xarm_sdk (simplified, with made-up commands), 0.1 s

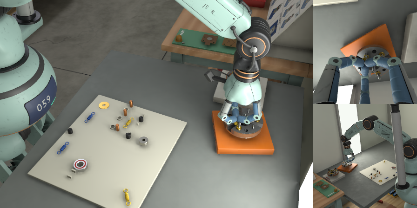R 628 75 68, 0 0 -100, 66 76 0, 3, tips 0 -10 131, 8 5 132, -7 4 132. Base. Camera 639 -614 717, -24 70 -67, 95 32 0
arm.set_servo_cartesian([628.5, 75.0, 67.9, -179.9, 0.1, 139.1])
arm.set_gripper_position(16)
arm.move_thumb(0.0, -9.7, 131.0)
arm.move_index(8.4, 4.9, 131.6)
arm.move_middle(-7.4, 4.4, 131.6)
base.move(0.0, 0.0, 0.0)

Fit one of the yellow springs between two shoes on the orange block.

arm.set_servo_cartesian([628.5, 75.0, 56.9, -179.9, 0.1, 139.1])
arm.set_gripper_position(23)
arm.move_thumb(0.0, -9.7, 133.0)
arm.move_index(8.5, 5.1, 133.1)
arm.move_middle(-7.6, 4.9, 131.9)
base.move(0.1, 0.0, 0.0)
